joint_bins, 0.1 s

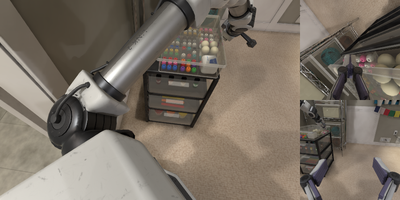R joints 136 52 101 70 -57 23, 602 -350 714, 61 79 -7, 79 -61 8, 96. L joints 122 4 71 -61 -25 141, 785 366 646, 54 38 -75, -82 4 -57, 0. Torso joints 307. Camera 97 55 1107, 33 44 -83, 80 -60 0

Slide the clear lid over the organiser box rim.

128 128 128 128 128 128 255 128 128 128 128 128 128 0 128
